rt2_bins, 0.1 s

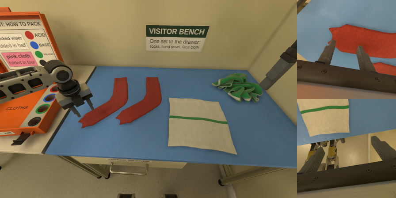R 335 -343 1109, 0 0 -100, 0 -100 0, 110. L 436 287 864, 0 0 -100, 64 -77 0, 50. Base. Head 0 48. Camera 119 0 1294, 67 0 -74, 0 -100 0

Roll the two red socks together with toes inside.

0 128 128 128 128 128 128 0 128 128 122 128 128 128 142 128 128 128 128 128
